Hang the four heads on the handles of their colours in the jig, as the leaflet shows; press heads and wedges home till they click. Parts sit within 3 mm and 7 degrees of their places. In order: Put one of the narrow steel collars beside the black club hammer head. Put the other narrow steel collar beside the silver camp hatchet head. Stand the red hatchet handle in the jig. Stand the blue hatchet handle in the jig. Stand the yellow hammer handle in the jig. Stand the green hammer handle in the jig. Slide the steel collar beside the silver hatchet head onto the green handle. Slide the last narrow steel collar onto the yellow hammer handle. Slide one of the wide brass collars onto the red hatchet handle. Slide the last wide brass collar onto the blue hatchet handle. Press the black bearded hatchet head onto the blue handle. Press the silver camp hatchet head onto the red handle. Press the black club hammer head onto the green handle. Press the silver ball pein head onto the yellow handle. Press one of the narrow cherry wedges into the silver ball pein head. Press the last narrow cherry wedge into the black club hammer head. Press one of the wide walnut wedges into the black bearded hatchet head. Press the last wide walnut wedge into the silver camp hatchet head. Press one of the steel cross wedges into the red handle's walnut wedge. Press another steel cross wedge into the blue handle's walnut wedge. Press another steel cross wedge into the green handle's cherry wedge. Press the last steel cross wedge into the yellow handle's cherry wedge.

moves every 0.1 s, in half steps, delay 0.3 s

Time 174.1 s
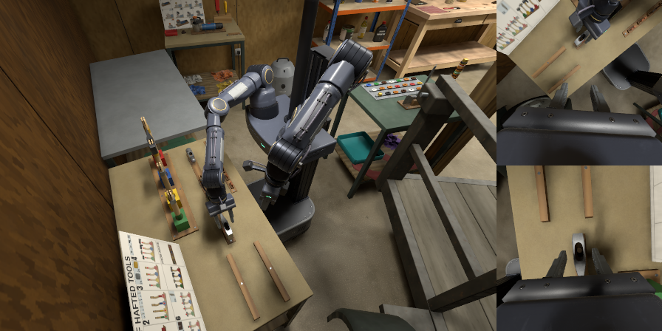C547 R471733378516594469411500455049e462652470 L509667364483598505532500595043e564572414

R500532502
R502528502
R500522502
R501514504
hold
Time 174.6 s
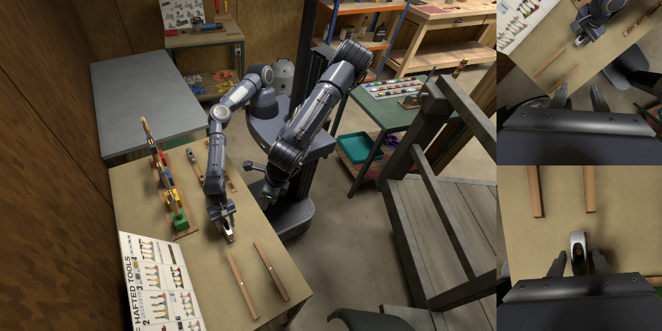C547 R471742378516594469411500455049e464660469 L509667364483598505532500595043e564572414

hold
hold
R500496502500500500460
R500496502500500500460
R502498502500500500460
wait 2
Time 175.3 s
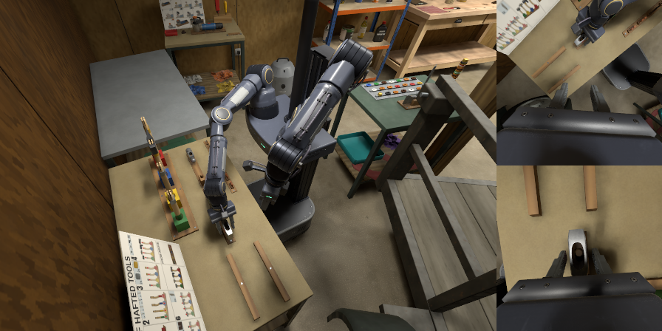C547 R471744378516594470411500455049e465661469 L509667364483598505532500595043e564572414

R501498504
hold
hold
R500498502500500500460
R500498502500500500472
hold
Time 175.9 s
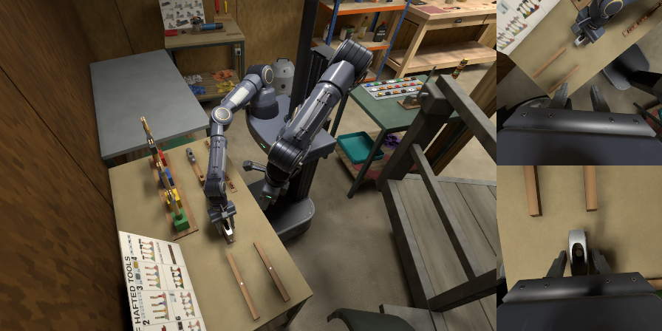C547 R471744378516594470411500455035e465661469 L509667364483598505532500595043e564572414

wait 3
R500480502
R500464502
R500444502
R499432506
R493416509
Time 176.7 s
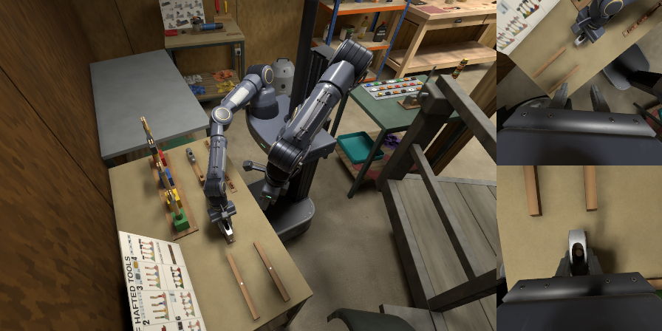C547 R471743378516594470411501455027e464659470 L509667364483598506532500595043e564572414

R487408518
R475402533e456434538
R462408549e447438548
R450422563500500500500e441444561 L501498504
R441432573
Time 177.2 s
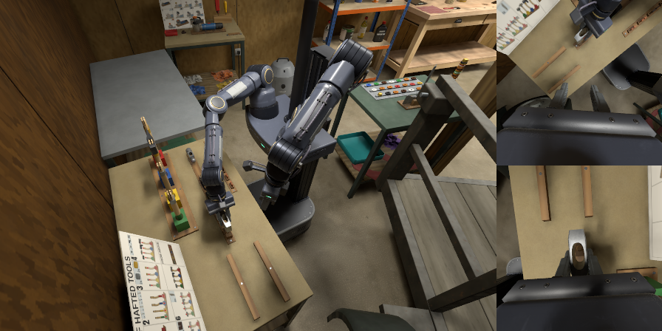C547 R469724380516594470411500455027e456644475 L509667364483598506532500595043e564573415

R438444577
R435450580
R433454582
R435454584
R435454582e465476581
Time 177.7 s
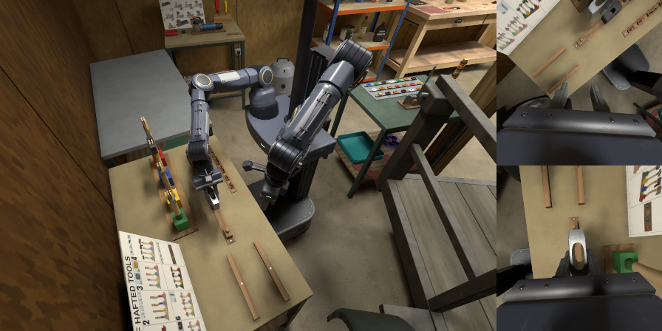C547 R455707398516594469411500455027e441630494 L509667364483598506532500595043e564573415

R435454582e469482580
R435454582
R435454582
R435454582
R433456580
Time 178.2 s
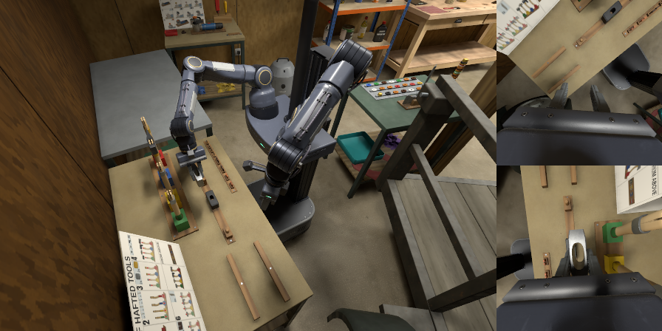C547 R439697417516594469411500455027e434624512 L509667364483598506532500595043e564573415

R435454580e494490570
R435456580
R435456582
R435454580
R435454580
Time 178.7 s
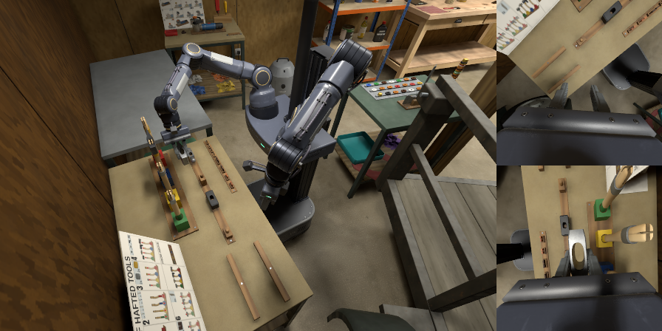C547 R420686440516594469411500455027e431618535 L509667364483598506532500595043e564573415

R435454582
R435456582e503498542
R435454582
R437456580
R438456576
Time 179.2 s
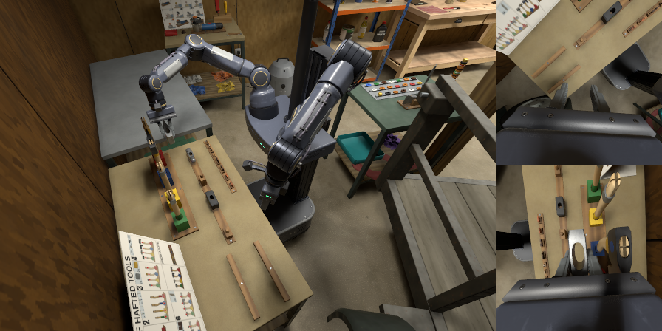C547 R403675462516594469411500455027e432615549 L509667364483598505532500595043e564573415

R443460571
R453466559
R465474546
R475480533
R489486518
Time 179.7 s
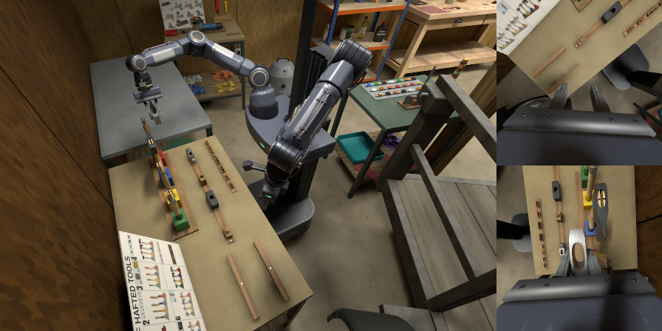C547 R387665482516594469411500455027e434614555 L509667365483598505532500595043e564573414

hold
hold
hold
hold
hold
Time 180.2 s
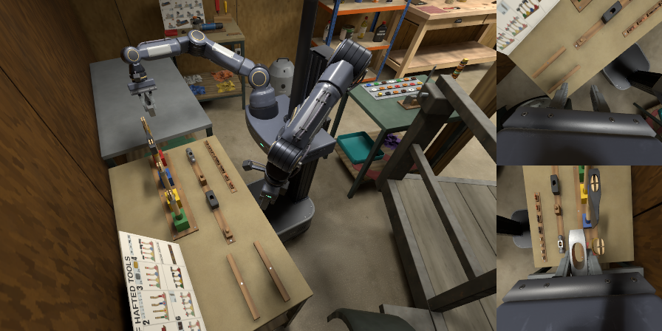C547 R382662487516594469411500455027e434614555 L509667365483598505532500595043e564573414

hold
hold
hold
R502494500
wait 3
R491494493
R477496486502500502500
R470498479
R468498477
